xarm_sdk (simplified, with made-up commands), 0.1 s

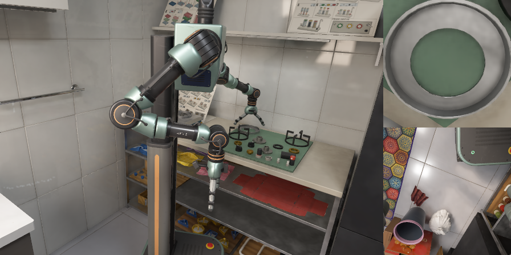R 152 -275 868, 1 0 -100, 0 100 0, 126, tips 0 -75 146, 12 74 147, -12 74 147. L 323 687 830, 0 0 -100, -96 -28 0, 126, tips 0 102 126, 12 -101 129, -12 -101 130. Base. Camera 187 -1141 1446, -14 93 -34, 99 16 5
right.set_servo_cartesian([152.0, -275.1, 867.8, -179.9, 0.3, 179.9])
right.set_gripper_position(850)
right.move_thumb(0.0, -74.9, 145.6)
right.move_index(11.5, 73.7, 146.7)
right.move_middle(-11.5, 73.7, 146.7)
left.set_servo_cartesian([322.9, 686.8, 829.8, 180.0, 0.0, -73.7])
left.set_gripper_position(850)
left.move_thumb(0.0, 101.9, 125.7)
left.move_index(11.5, -100.9, 129.5)
left.move_middle(-11.5, -100.7, 129.7)
base.move(0.0, 0.0, 0.0)

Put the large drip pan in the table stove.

right.set_servo_cartesian([152.0, -275.2, 867.8, -179.9, 0.3, 179.9])
right.move_index(11.5, 73.6, 146.8)
right.move_middle(-11.5, 73.6, 146.8)
left.set_servo_cartesian([322.5, 686.9, 811.6, 180.0, 0.1, -73.7])
left.move_thumb(0.0, 89.9, 135.7)
left.move_index(11.5, -87.9, 137.5)
left.move_middle(-11.5, -87.7, 137.6)
base.move(-0.2, -0.1, 0.0)
